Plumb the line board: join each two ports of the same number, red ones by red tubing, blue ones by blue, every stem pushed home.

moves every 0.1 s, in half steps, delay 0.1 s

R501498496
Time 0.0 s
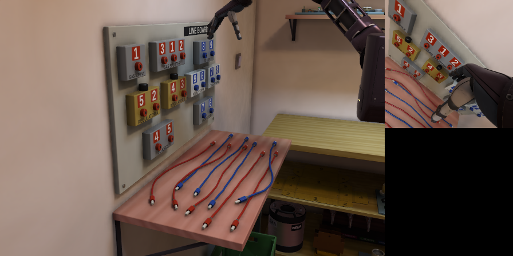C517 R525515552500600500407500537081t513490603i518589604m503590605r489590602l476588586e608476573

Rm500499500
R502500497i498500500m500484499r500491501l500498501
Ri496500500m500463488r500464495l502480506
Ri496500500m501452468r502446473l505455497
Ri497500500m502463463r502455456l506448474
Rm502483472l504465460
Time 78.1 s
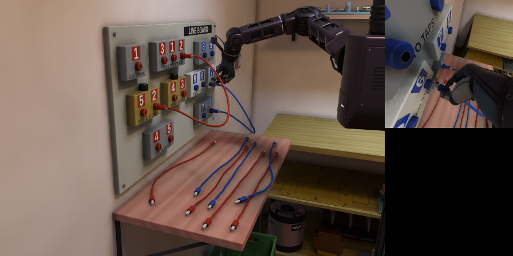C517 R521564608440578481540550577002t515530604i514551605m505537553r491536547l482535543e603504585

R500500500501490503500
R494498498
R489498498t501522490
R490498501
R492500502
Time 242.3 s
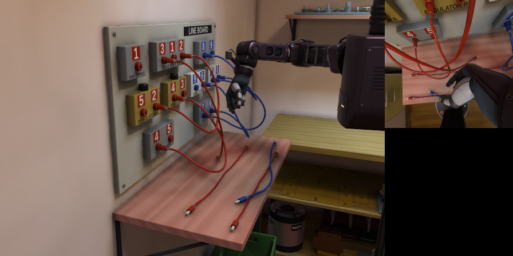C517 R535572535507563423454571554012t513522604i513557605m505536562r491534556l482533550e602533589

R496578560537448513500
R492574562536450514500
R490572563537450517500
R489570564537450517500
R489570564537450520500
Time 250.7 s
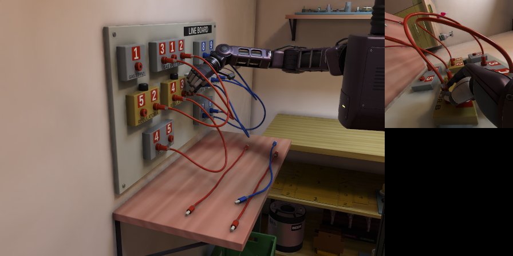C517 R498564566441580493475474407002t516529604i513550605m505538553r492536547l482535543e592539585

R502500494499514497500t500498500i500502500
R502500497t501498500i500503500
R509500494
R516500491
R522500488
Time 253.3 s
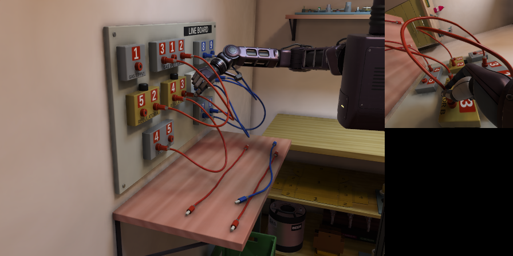C517 R503565564442581498467474409000t514533605i514544606m505536559r492534553l482532548e600537588

R497500498m500500497r500500498l500500498
R488500504r500500498l500500498
R477502509m500500497r500500498
R471502512r500500498l500500498
R467504514l500501498
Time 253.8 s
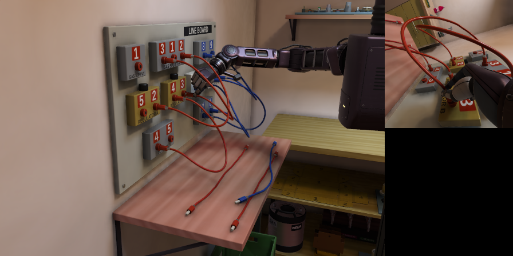C517 R502565564443582497467474409000t514533605i514543606m505537555r492534550l483533545e598538587

Rm500501499r499501498
R471504512m500501499
Rl500501499
Rr500501499
R471504512
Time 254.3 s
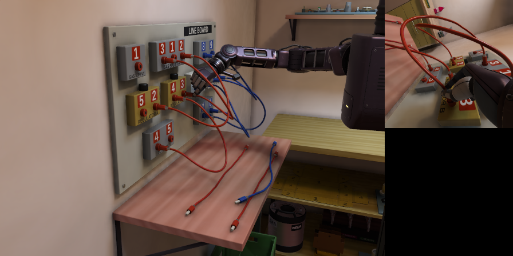C517 R501565564443582497468474409000t514533605i515544606m505538553r491534548l482534543e595539586

R469506511r500501499l500501500
R471504512r500501500
hold
Rr500501500
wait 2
R479504506
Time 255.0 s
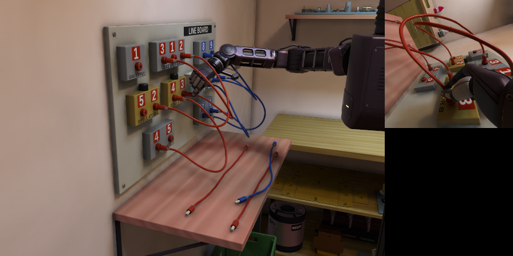C517 R501565565443582497468474409000t515533605i515543606m505538553r492536547l482535543e594539586

R490502501
R501502496e523488508
R507500493
R506500492
hold
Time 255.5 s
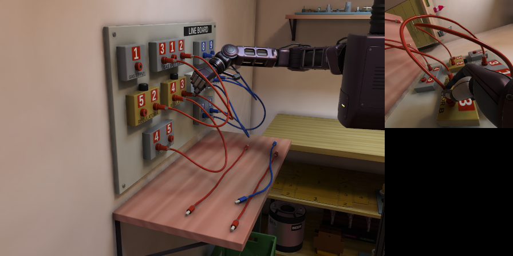C517 R502565564442581498467474409000t514533605i514543606m505538553r492536547l482535543e598537587

hold
Rt502528486
R501498496t501520491i503482491m500500502r500499501l500500501
Rt500503497i501499498m500499506r500497503l501498504
Rt499491500i499511500m500500507r500498507
Rt499489500i498513500m500500505l501498505
Rt500488500i498512499m500500504
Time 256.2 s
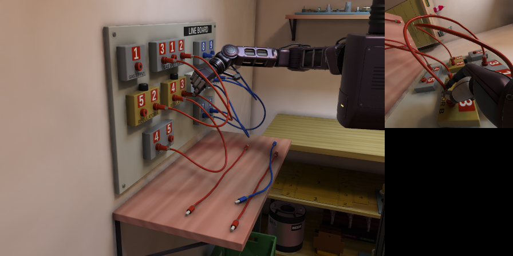C517 R501565564442582498467474409000t513531604i514547606m505537558r492534550l482533546e598537587

Rt500494500i499506500m500500502r500500502l500500503
Rt500499500i500501500r500500502
R501496498m500500501
R507484500i500499500
R519474501
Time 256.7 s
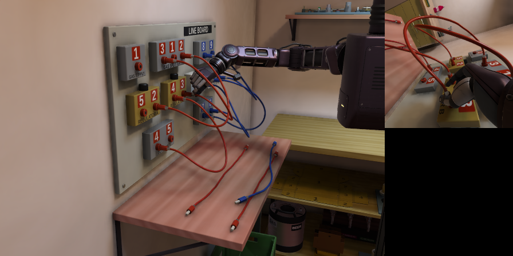C517 R502565564442581498467474409013t513521605i513557605m505537562r492534555l482533550e599537587

R542482499498502496500
R564504497496504492500
R579536500494504487500
R584564503492506483500
R582578504491508482500
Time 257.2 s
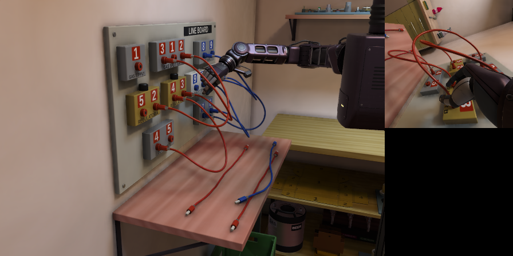C517 R514565564446584497464474411012t513522605i513557605m505537562r492534556l482533550e610534590

R580584503490510479500
R574584489488512475500
R570584474487514472500
R559580450488516471500
R546574430488516468500
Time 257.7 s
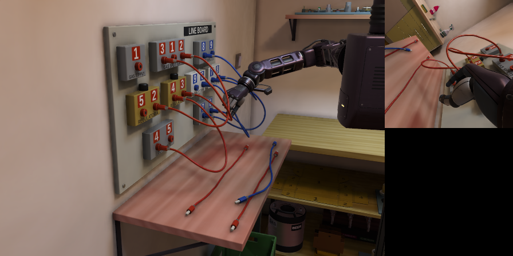C517 R535586563463593493450473418012t513522605i513557605m505537562r492534556l482533550e623532590

R531564413486520467500
R520554401487522465500
R508542395489524466500
R499534389488526468500e443538496
R493532387489530469500e430544490
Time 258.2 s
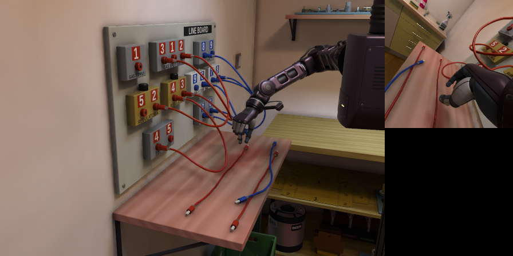C517 R544603541490599486430483431012t513522605i513557605m505537562r492534556l482533550e618538589

R489528387490534467500
R483528388491538470500
R477528386490542472500
R466528391492544476500
R459530396493546478500
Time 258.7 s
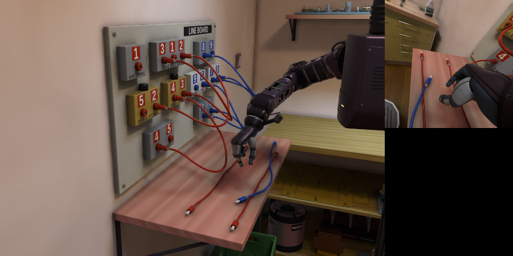C517 R541611512511597477410500457012t513522605i513557605m505537562r492534556l482533550e599554583

R443530405491548484500
R430528418492550490500
R412528437491554496500e446560419
R401530458489558502500e460550423
R401530480488558511500e479548431
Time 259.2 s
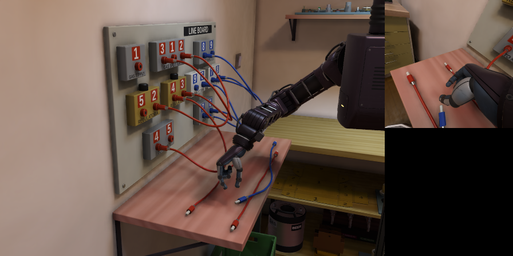C517 R525618489511593464401511498012t513522605i513557605m505537562r492534556l482533550e581575562

R409532492486554517500e496548437
R428530500487544520500e507542450
R449524505488534518500e513532463
R472514506494520513500
hold
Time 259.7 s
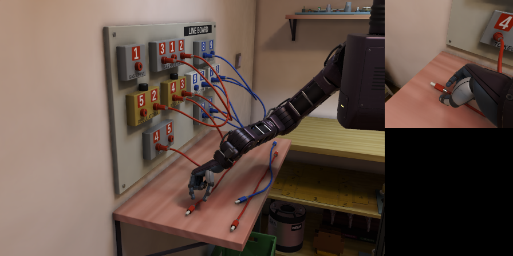C517 R503625486483587454408502539012t513522605i513557605m505537562r492534556l482533550e579585547

hold
hold
hold
R493510488
R486522478
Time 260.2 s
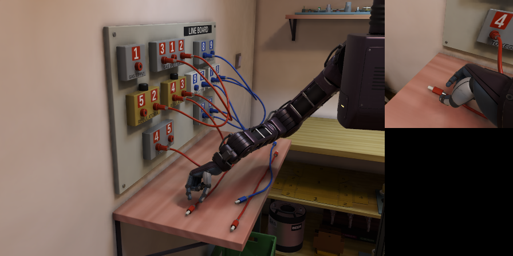C517 R502626487479586454409500542012t513522605i513557605m505537562r492534556l482533550e579586547

R484530477
R490528486
R496516495
R501506498
R501500498
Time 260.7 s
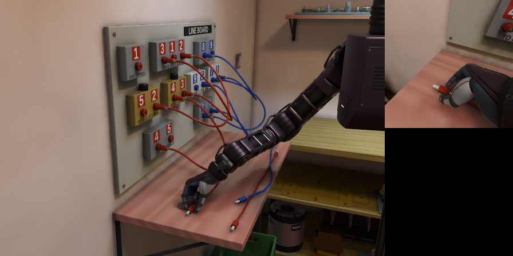C517 R499632483479586454409500542012t513522605i513557605m505537562r492534556l482533550e578588541

hold
Rt499505500i500495500
hold
Ri500495500
Rt500505500i501495500
Rt500505500i501495500
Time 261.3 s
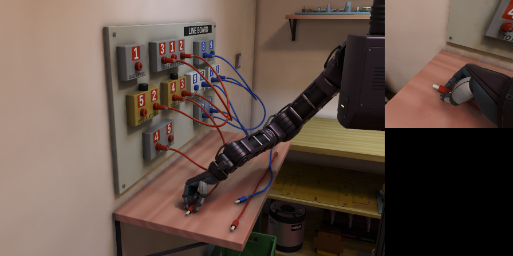C517 R499632483479586454409500542006t513526605i513553605m505537562r492534556l482533550e578588541

Rt500502499i500498499
Rt500511496i501490496m500500499r500500499l500500499
Rt502520492i503481492m500500497r500500497l500500498
Rt501518493i503483493
R501498498t501511496i502489496m500500497l501500498
